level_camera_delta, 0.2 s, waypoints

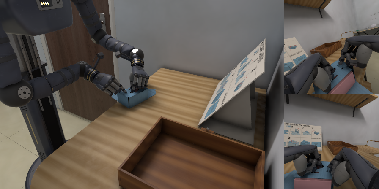R -82 412 727, 74 67 -3, 39 -47 -79, 0, tips 21 44 80, 17 48 125, 7 44 74, -10 40 66, -22 39 60. L -43 429 747, -20 83 -52, -36 44 83, 0, tips 21 -44 80, 17 -47 124, 6 -43 74, -10 -40 66, -22 -39 60. Base. Camera 478, 0 51 86, 100 0 0

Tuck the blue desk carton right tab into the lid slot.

R503505503500500501500t500499500i500498499r500500500l500500500 L500502500500500500500t501499500i500498500m500500500r500500500l500500500
